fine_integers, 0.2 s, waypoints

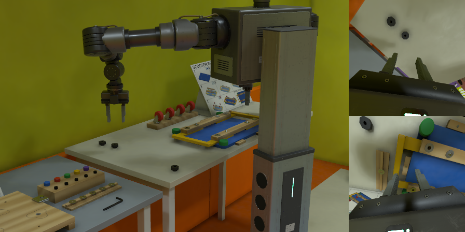R 453 -283 110, 0 0 -100, -73 69 0, 45. L 411 460 142, 0 0 -100, -52 -85 0, 49. Base. Camera -1431 1272 727, 83 -49 -28, -51 -86 0
45295,-28259,11007,12436,-28801,-20,4456,41067,45982,14249,30207,-8567,38,4943,0,0,0

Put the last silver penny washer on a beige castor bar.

49904,-32046,10594,7657,-30476,81,4456,41035,46015,14170,30204,-8570,24,4943,-2,-1,1
